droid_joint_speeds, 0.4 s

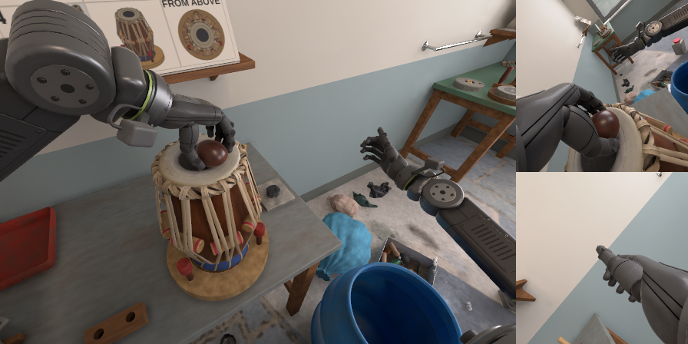R joints -20 56 20 108 117 -12 32, 518 -397 941, 62 78 0, 78 -62 0, 0, tips 54 80 67, 19 68 88, 4 70 93, -11 66 89, -27 57 76. L joints 88 30 -56 118 83 -81 28, 420 -19 1070, 7 -11 -99, -50 86 -13, 42, tips 13 -13 104, 17 -66 106, 3 -68 105, -11 -64 102, -23 -63 92. Torso joints 615. Base. Head -14 43. Camera 132 -21 1291, 71 -18 -68, -24 -97 0

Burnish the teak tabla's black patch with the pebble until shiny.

[-0.01, 0.02, 0.01, 0.01, 0.00, 0.01, 0.02, 1.00, 0.000, 0.000, 0.000, 0.000, 0.000, 0.000, 0.000, 0.000, 0.000, 0.000, 0.000, 0.000, 0.000, 0.000, 0.000, 0.06, 0.02, -0.05, -0.01, 0.04, 0.04, 0.01, 0.45, -0.001, 0.075, 0.020, 0.001, -0.043, 0.007, -0.002, -0.027, 0.004, -0.003, -0.017, 0.002, 0.000, -0.007, 0.000, -0.005, 0.000, 0.000, 0.000, 0.00, 0.00]
